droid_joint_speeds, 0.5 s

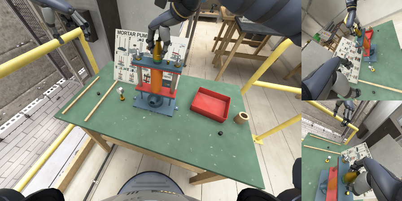R joints 112 32 -84 98 94 -71 29, 525 -26 1059, 1 1 -100, 74 67 1, 29, tips 15 25 124, 24 68 125, 6 69 125, -10 43 56, -22 42 51. L joints 112 51 -83 70 122 -90 -41, 561 279 1093, 0 0 -100, -34 94 0, 70, tips 15 -4 125, 24 -89 125, 7 -89 125, -10 -40 66, -21 -39 59. Torso joints 557. Base. Camera 125 0 1264, 64 0 -77, 0 -100 0

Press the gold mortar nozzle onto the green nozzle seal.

[-0.02, 0.01, -0.01, 0.02, -0.02, 0.02, 0.01, 0.85, 0.000, 0.000, 0.000, 0.000, 0.000, 0.000, 0.000, 0.000, 0.000, 0.000, 0.000, 0.000, 0.000, 0.000, 0.000, 0.00, 0.00, 0.00, 0.00, 0.00, 0.00, 0.00, 0.27, 0.000, 0.000, 0.000, 0.000, 0.000, 0.000, 0.000, 0.000, 0.000, 0.000, 0.000, 0.000, 0.000, 0.000, 0.000, -0.001, 0.000, 0.000, 0.000]
